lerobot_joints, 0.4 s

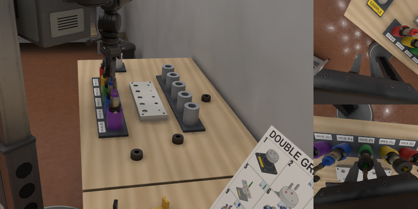R joints 94 -7 -125 117 -56 -12 -132, 338 -26 150, 0 0 -100, 31 95 0, 41. L joints 106 54 -116 135 -74 -3 -23, 380 336 262, 0 0 -100, -20 -98 0, 25. Torso joints 933. Base. Camera -554 -1063 738, 67 58 -47, 68 -73 6
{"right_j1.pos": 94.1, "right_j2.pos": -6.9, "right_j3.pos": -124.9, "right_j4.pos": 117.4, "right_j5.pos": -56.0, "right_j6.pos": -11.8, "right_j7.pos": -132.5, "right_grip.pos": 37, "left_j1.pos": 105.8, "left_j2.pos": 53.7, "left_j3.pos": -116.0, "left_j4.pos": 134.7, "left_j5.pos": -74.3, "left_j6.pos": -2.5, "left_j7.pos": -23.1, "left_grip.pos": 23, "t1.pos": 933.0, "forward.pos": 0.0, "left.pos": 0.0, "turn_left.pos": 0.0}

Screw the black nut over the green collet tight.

{"right_j1.pos": 93.6, "right_j2.pos": -6.5, "right_j3.pos": -123.8, "right_j4.pos": 117.6, "right_j5.pos": -57.4, "right_j6.pos": -12.0, "right_j7.pos": -119.8, "right_grip.pos": 1, "left_j1.pos": 105.8, "left_j2.pos": 53.7, "left_j3.pos": -116.0, "left_j4.pos": 134.7, "left_j5.pos": -74.3, "left_j6.pos": -2.6, "left_j7.pos": -23.1, "left_grip.pos": 23, "t1.pos": 933.2, "forward.pos": 0.0, "left.pos": 0.0, "turn_left.pos": 0.0}
